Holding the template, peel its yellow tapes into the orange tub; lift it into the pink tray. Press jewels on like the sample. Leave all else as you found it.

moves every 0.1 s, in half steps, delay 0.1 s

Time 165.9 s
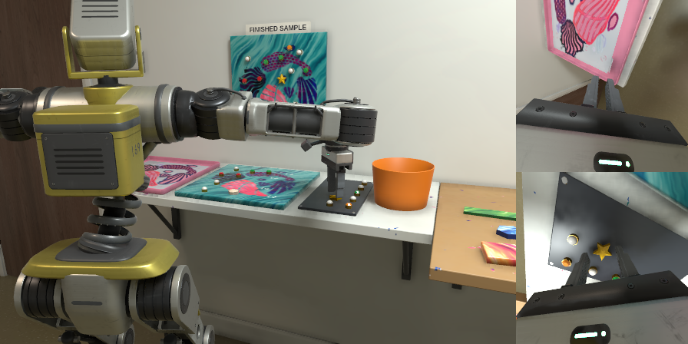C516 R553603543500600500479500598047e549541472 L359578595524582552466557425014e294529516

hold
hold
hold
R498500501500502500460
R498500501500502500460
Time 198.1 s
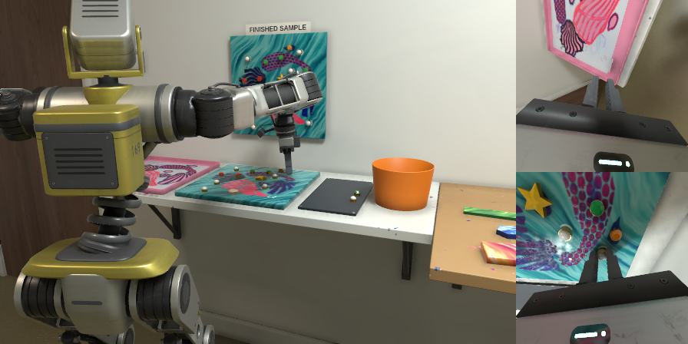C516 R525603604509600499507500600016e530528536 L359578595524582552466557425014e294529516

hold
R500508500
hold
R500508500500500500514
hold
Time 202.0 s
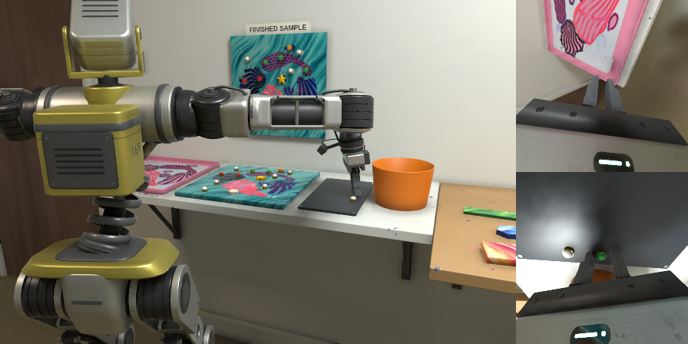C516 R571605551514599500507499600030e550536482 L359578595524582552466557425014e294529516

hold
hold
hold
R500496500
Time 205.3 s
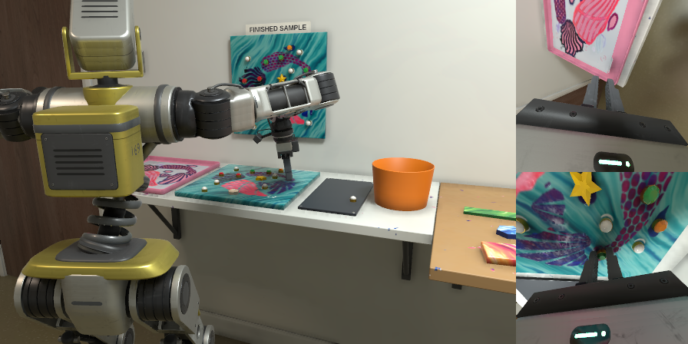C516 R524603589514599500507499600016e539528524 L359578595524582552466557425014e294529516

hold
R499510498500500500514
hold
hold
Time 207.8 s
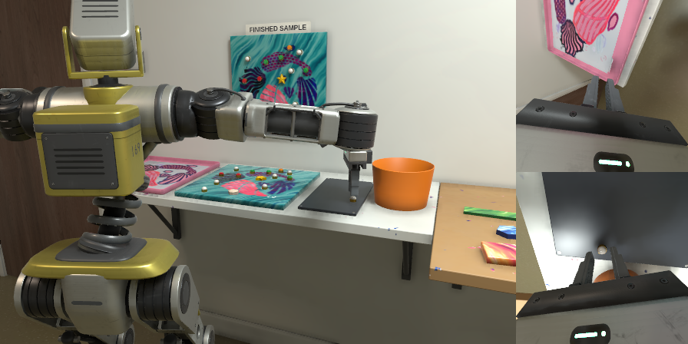C516 R565601538500600500507500600030e548542468 L359578595524582552466557425014e294529516

hold
hold
R500516500
R502530499
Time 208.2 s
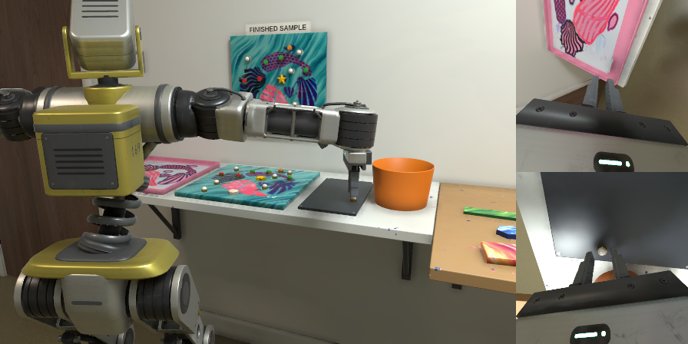C516 R565601538500600500507500600030e548542468 L359578595524582552466557425014e294529516

R502524499
R500508500
hold
hold
R500500500500500500470
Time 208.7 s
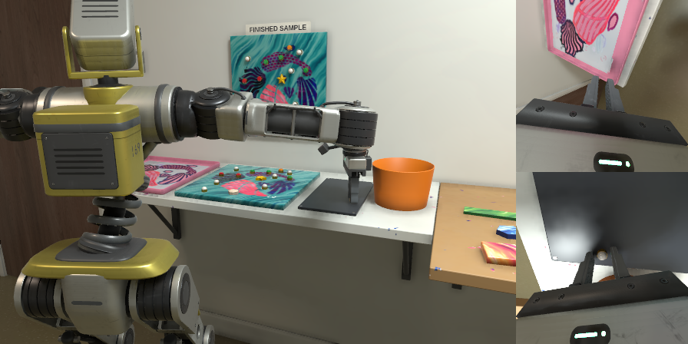C516 R565605538500600500507500600030e548541468 L359578595524582552466557425014e294529516

hold
hold
hold
R500496500
R500478500
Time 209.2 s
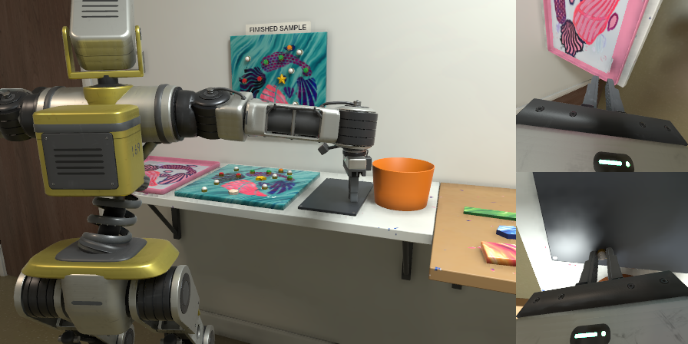C516 R565605538500600500507500600016e548541468 L359578595524582552466557425014e294529516

R496456500
R473450503
R445454508
R420472512
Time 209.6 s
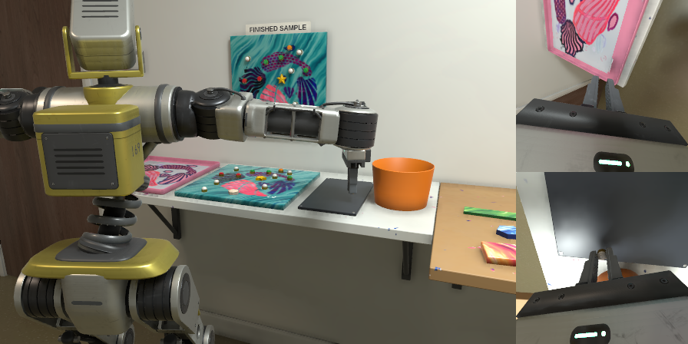C516 R563598538500600501507499600016e548542467 L359578595524582552466557425014e294529516

R408488513e501502508
R402496516e504500514
R400496516
R400498514
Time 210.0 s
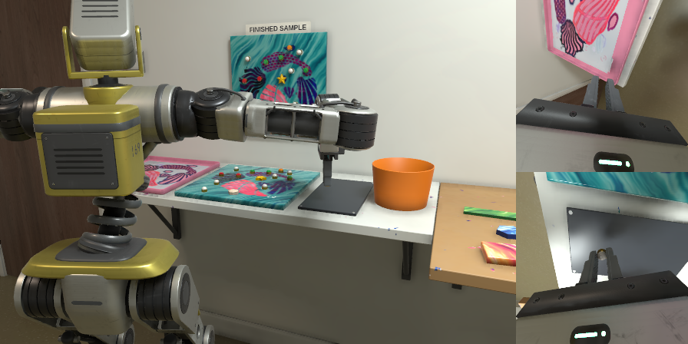C516 R544594541501600500507500600016e548541469 L359578595524582552466557425014e294529516

R401498514
R402498516
R402498516
R414500513
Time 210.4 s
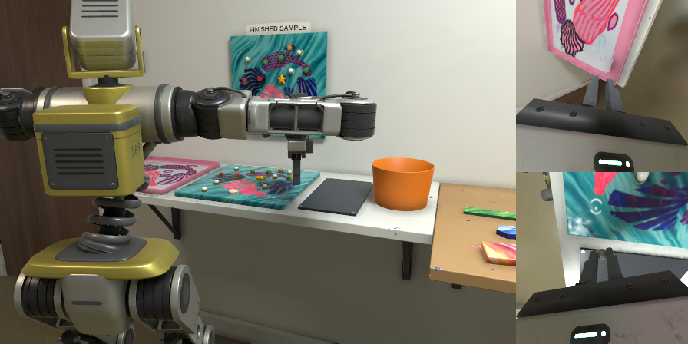C516 R523593544501600500507500600017e550537477 L359578595524582552466557425014e294529516

R433504511
R463512505
R487516501501500502500
R500514500
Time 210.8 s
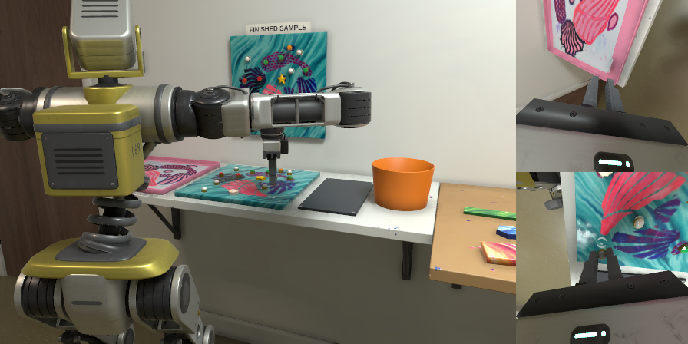C516 R509594546501600500507500600017e550534487 L359578595524582552466557425014e294529516

R503510501
hold
hold
R500500500
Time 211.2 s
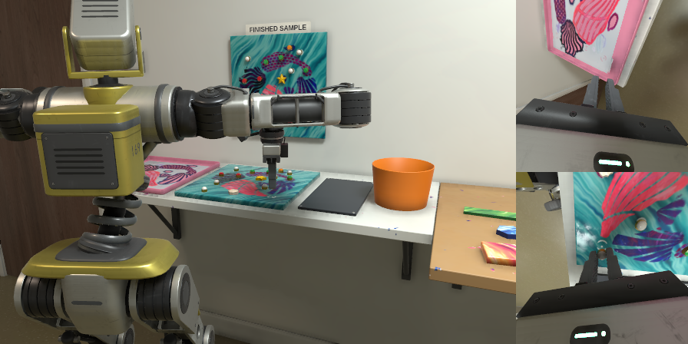C516 R509596546500600500507500600017e550534487 L359578595524582552466557425014e294529516

hold
R500504500
R499522498
R499540498
R499538498
R500526500
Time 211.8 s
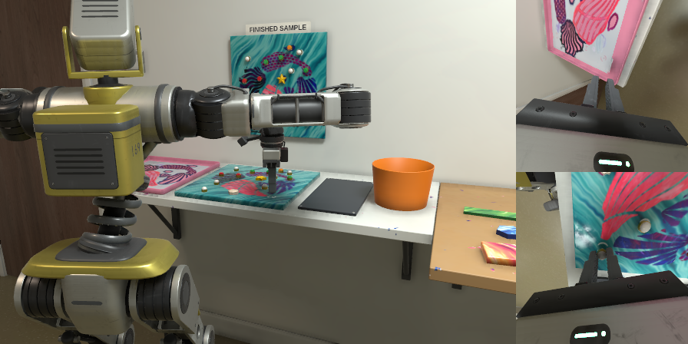C516 R509602546500600500507500600017e550535488 L359578595524582552466557425014e294529516

R500514500
hold
hold
R500510500500500500513
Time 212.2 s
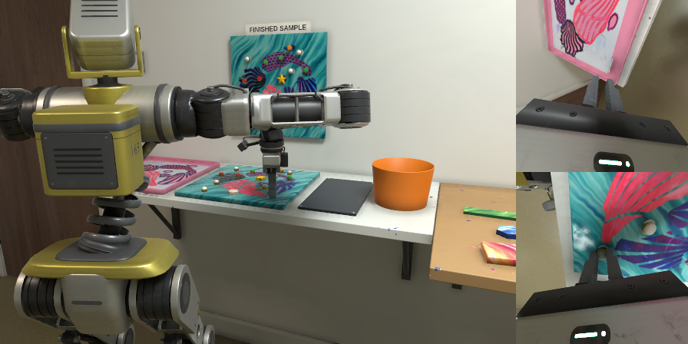C516 R509603546500600501507499600017e550535488 L359578595524582552466557426014e294529516

hold
hold
hold
R501490502
R503464501
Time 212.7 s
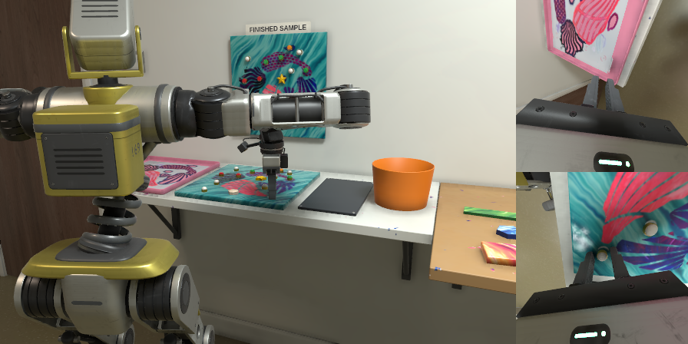C516 R509604546500600500507500600030e550535489 L359578595524582552466557425014e294529516

R511436495502500504500
R528418488504500509500
R547416482507500517500e493528423
R562426476509500520500e489542418
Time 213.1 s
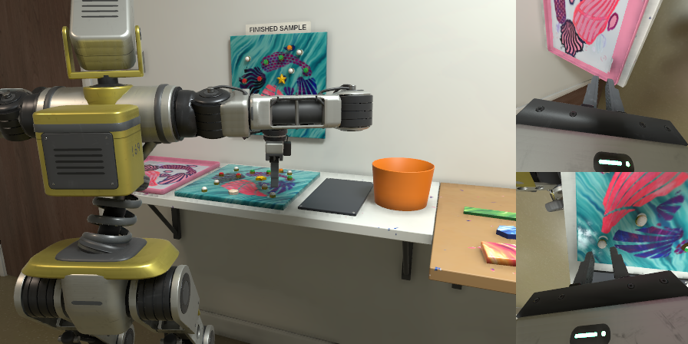C516 R511592545497600502507499600030e550535482 L359578595524582552466557425014e294529516

R563442475509500522500
R552458480508500518500
R533474486505500511500
R515488494
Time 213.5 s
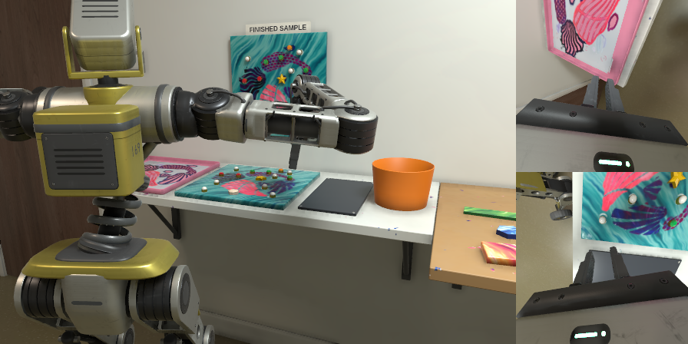C516 R525579540481598509508492599030e548544466 L359578595524582552466557425014e294529516

hold
hold
hold
hold
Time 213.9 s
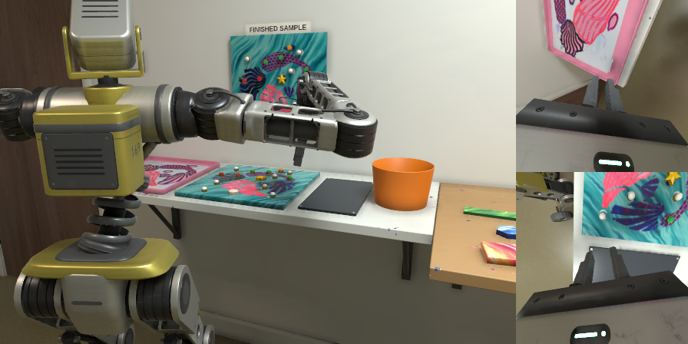C516 R526578539481598509508492599030e547544466 L359578595524582552466557425014e294529516

hold
hold
hold
hold
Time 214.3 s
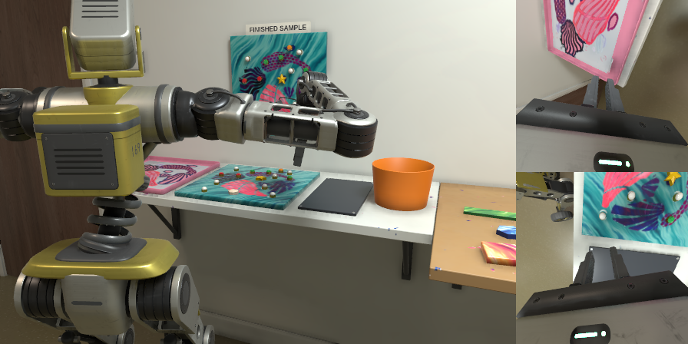C516 R526578539481598509508492599030e547544466 L359578595524582552466557425014e294529516

hold
hold
hold
hold
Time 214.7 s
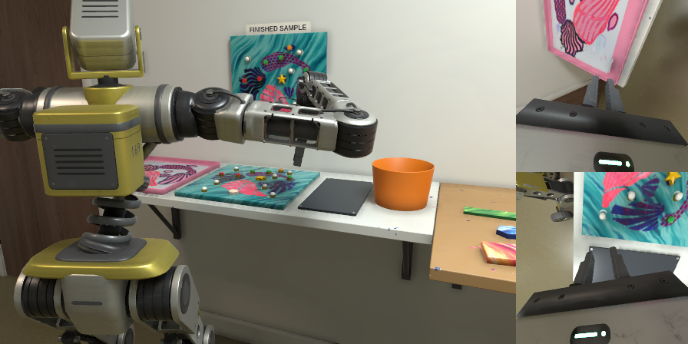C516 R526578539481598509508492599030e547544466 L359578595524582552466557425014e294529516

done
